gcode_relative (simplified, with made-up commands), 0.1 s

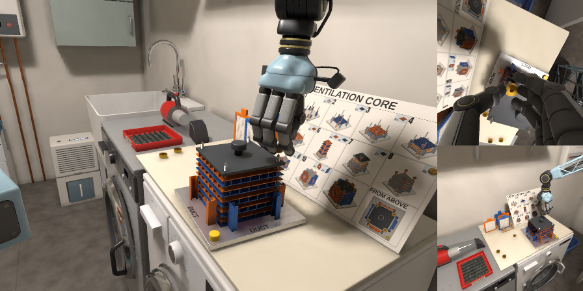R 613 -251 197, -7 0 -100, -100 4 7, 21, tips 0 -20 175, 30 14 176, 0 25 179, -30 14 176. Base. Camera 92 -519 402, 71 60 -36, 65 -76 3

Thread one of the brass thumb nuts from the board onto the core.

G91 G1 X0.2 Y-0.6 Z-0.5 A0.0 B0.0 C0.0 S5.8
